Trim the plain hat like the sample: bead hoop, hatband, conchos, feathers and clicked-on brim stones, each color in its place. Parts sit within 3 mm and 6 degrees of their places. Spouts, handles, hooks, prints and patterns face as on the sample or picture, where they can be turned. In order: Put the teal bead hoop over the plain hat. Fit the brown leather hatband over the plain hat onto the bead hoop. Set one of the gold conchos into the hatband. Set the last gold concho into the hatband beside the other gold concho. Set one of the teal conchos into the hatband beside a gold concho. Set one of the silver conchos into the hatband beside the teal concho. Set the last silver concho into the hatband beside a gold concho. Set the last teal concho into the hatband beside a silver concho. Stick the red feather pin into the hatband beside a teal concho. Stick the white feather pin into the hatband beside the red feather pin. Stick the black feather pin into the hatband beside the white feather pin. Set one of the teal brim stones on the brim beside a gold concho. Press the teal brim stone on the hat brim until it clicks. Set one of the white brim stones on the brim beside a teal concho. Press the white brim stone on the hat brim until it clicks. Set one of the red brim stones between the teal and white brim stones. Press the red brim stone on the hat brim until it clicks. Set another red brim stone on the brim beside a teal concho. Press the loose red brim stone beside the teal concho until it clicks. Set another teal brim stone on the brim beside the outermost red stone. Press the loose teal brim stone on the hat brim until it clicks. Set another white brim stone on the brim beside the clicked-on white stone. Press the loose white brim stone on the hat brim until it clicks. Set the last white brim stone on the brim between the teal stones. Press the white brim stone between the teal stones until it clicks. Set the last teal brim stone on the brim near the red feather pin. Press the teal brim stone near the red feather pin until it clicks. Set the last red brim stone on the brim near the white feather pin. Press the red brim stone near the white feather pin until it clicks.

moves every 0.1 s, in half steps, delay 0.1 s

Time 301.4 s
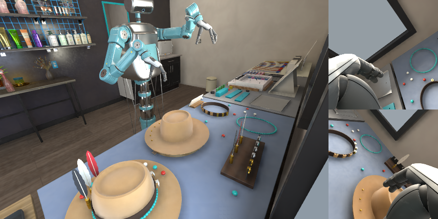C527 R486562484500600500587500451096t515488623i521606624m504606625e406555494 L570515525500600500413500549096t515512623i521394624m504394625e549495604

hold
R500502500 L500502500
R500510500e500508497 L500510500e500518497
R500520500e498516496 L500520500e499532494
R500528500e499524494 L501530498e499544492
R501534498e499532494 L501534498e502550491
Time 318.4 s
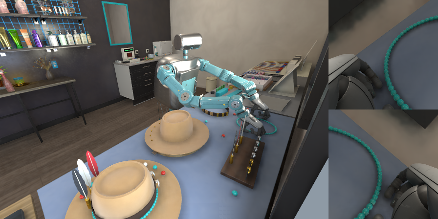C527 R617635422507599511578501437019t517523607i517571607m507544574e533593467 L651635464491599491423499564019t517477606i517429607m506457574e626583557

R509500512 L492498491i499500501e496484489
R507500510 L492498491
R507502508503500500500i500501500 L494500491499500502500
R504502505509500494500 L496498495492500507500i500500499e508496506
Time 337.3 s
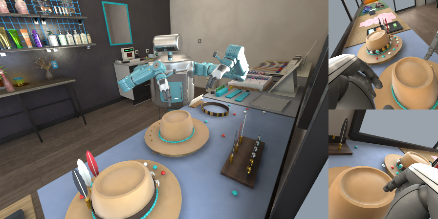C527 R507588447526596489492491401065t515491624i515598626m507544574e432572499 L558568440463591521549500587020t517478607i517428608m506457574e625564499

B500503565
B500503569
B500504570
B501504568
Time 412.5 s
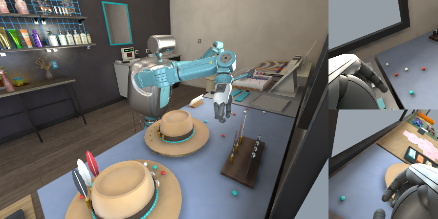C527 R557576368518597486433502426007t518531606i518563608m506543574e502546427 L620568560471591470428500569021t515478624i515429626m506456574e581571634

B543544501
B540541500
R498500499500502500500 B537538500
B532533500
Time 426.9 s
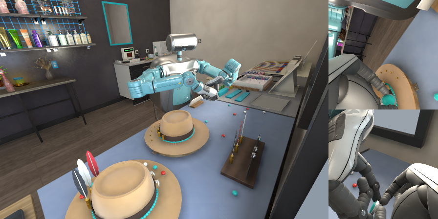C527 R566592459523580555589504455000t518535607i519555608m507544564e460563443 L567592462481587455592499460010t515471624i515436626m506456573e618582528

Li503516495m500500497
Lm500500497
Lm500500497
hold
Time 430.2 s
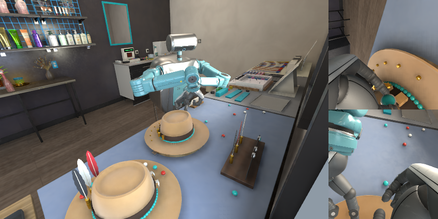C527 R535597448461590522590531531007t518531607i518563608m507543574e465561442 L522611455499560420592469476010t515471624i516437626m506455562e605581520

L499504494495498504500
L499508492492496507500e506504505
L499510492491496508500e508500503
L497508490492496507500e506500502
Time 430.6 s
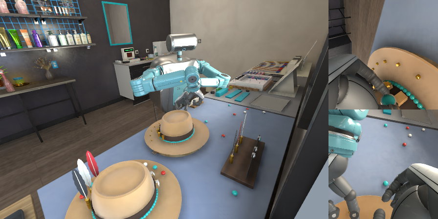C527 R535596448461590522590531531007t518531607i518563608m507543574e465561442 L522612454499558418593470478010t515471624i516437626m506455562e605582520

L498506493495498504500
L499504494
L498504496501500498500
L498504499503500500500
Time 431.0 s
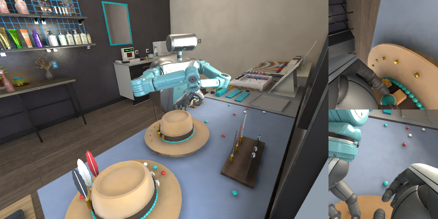C527 R535596448461590522590531531007t518531607i518563608m507543574e465561442 L521613452499554416594473481010t515471624i516437626m506455562e606582521

L497502500504500498500t503485496
L497502500506500502500
L498506499506500515500
L504510498508500526500e519516515
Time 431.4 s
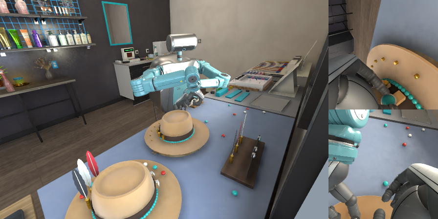C527 R535596448461590522590531531007t518531607i518563608m507543574e465561442 L521613452499557418594473480010t516471624i516437625m506455562e605581520

L506510499507500520500e518502509
L503508500e509490502
Le503492500
hold
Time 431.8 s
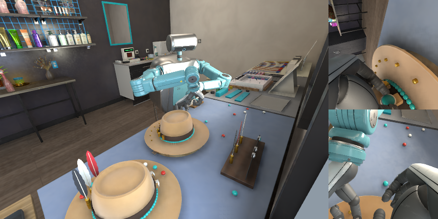C527 R535596448461590522590531531007t518531607i518563608m507543574e465561442 L521615452491559420597486479010t516471624i516437625m506455562e608582522

hold
hold
L501502498501500506500t502482495i502517494
L504504498503500512500i502518494
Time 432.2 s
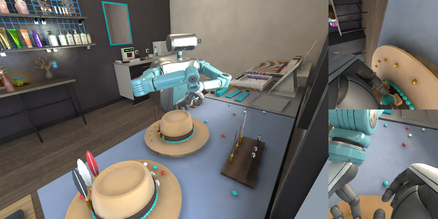C527 R535596448461590522590531531007t518531607i518563608m507543574e465561442 L521615452491560420597486479010t516471624i516437625m506455562e608582522

L506504499504498518500
L507506500505498519500
L506508499505500516500
L504510498503500512500
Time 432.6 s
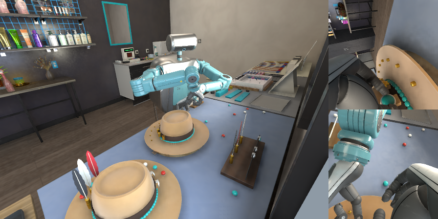C527 R535596448461590522590531531007t518531607i518563608m507543574e465561442 L522616452485560422598498480010t516471624i515437625m507455562e610586524

L501510498501500508500
L500510500502500507500
L499508502
hold
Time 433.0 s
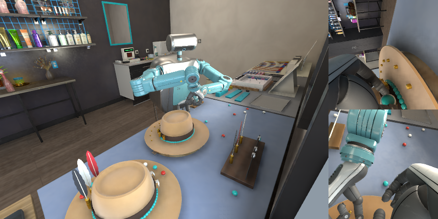C527 R535596448461590522590531531007t518531607i518563608m507543574e465561442 L522618452480561423598505479010t515471624i515437625m507455562e611588526

hold
hold
Lt501491498i501510498
Lt501500500i500501500
Lt500501500i500499500
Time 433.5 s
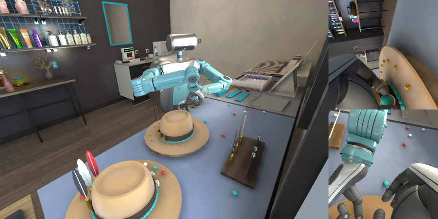C527 R535596448461590522590531531007t518531607i518563608m507543574e465561442 L522618452480561423598506479011t514471624i515436626m507455562e611588526

Lt500502500i500499500
Lt500502500i500498500
Lt501503500
Lt501504500i500495499m500501504
Lt500503500i500496499
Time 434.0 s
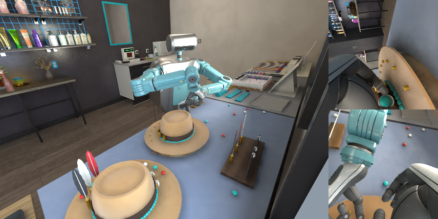C527 R535596448461590522590531531007t518531607i518563608m507543574e465561442 L522618452480561423598506479015t514474624i515433626m507455562e611589526

Lt500501500m500500506
Lm500500506
L500496503m500500506
L503490510i500501500m500501504
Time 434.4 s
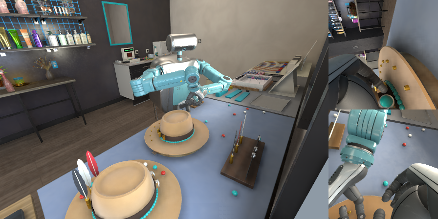C527 R535596448461590522590531531007t518531607i518563608m507543574e465561442 L522618452480561423598506479019t515477624i515429625m507456569e611589526

L505480519m500500503
L508474529
L507476530
L506482525
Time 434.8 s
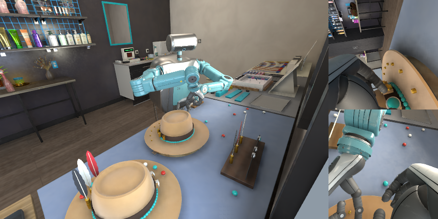C527 R535596448461590522590531531007t518531607i518563608m507543574e465561442 L523614456480561423598506479019t515477624i515430625m507456573e614588527

L503488515
L502494507
hold
hold
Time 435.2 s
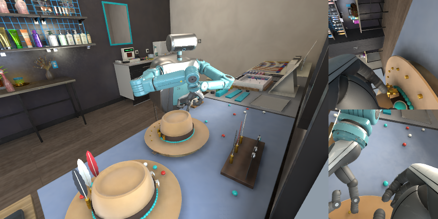C527 R535596448461590522590531531007t518531607i518563608m507543574e465561442 L524612460480561423598506479019t515477624i515430625m507456574e616587528

hold
R494498495498506499500 L510496503503496500500t500501500i500499500
R487496488498514499500 L522490507507488498500
R477490480497524500500 L536484512512482497500
R471488473496534499500 L551478516517474498500
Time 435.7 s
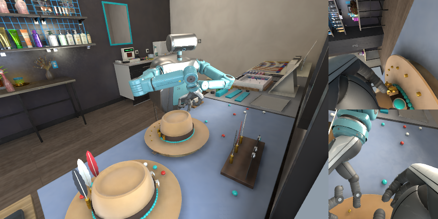C527 R534596447463590523591531526007t518531607i518563608m507543574e462561442 L526611460484563424598506483020t515477624i515429625m507456574e617587529

R462484464494544501500e442486516 L568472519523466500500
R456482459494552501500 L580466523527460501500
R453480456494554501500 L591464526532456501500
R453482456494554501500 L595462527532454504500
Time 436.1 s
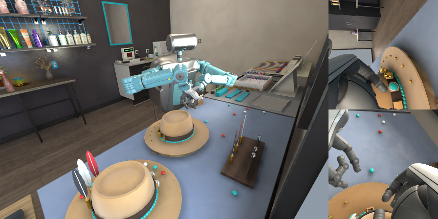C527 R527593440471591530595532496007t518531607i518563608m507543574e451558446 L540605465501574433600506508020t515477624i515429625m507456574e624583533

R454482455493554502500 L595462527532454507500
R453482456495554504500 L598462527531452509500
R451480458495554504500 L599462525529452512500
R453480456495554504500 L599462525529454515500
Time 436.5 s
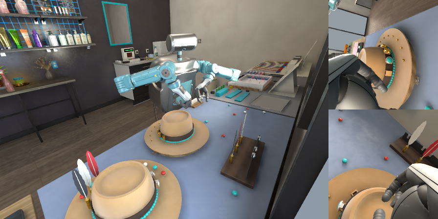C527 R517589431483592536585532458007t518531607i518563608m507543574e441558450 L562598471516588455591505542020t515477624i515429625m507456574e633576540

R454480458495554506500 L601462526527454518500e536466548
R454482458495554506500 L601464526525452519500
R454482458496554505500 L601464526523452523500
R451482458498556506500 L601464526522454524500
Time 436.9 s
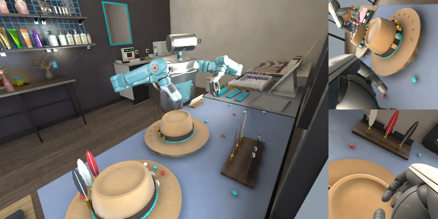C527 R507585422495593537560533427007t518531607i518563608m507543574e435557454 L583590478516597480570504571020t515477624i515429625m507456574e641570551

R453480459498556506500 L602464528519454525500
R454480458498554506500e492488504 L604464529518452526500
R454482458500554507500 L604466529514452528500
R453482459500554507500 L603466530511454528500
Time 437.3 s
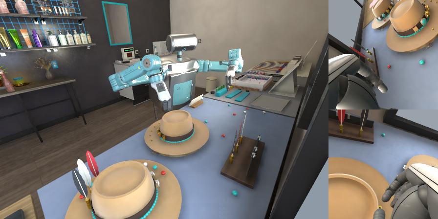C527 R498581413507593536524533409007t518531607i518563608m507543574e433556456 L604583484501600497541502591020t515477624i515429625m507456574e646567563

R455482460500554507500 L603468530508454529500
R454480458500554507500 L603466530505454529500e511488558
R454480458501554508500 L600468531503454530500
R456482459502554507500 L593470530501458528500
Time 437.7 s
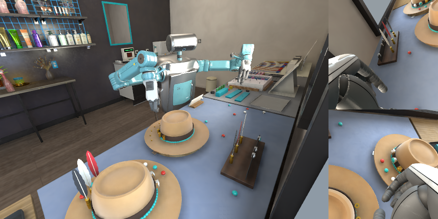C527 R488577404516594531484534407007t518531607i518563608m507543574e434554455 L626575491478598500507501600020t515477624i515429625m507456574e649565576

R455482460502554507500 L578476527500464523500
R455482460502554507500 L563480520499470517500
R453482459504554505500 L545486514499478512500
R454482458504554505500e530474487 L528492509498486509500e501498508
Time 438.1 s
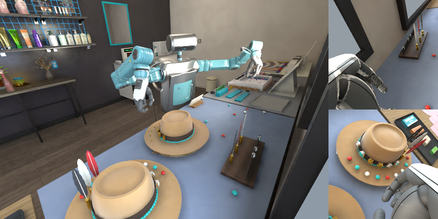C527 R478572395523594525448534422007t518531607i518563608m507543574e438552452 L642569496462592492479500598020t515477624i515429625m507456574e650564584

R456482459504552505500e534464491 L514496505e500498510
R457482460504552505500e540462490
R463484467503546502500e542464487
R469486471503538502500e543468493
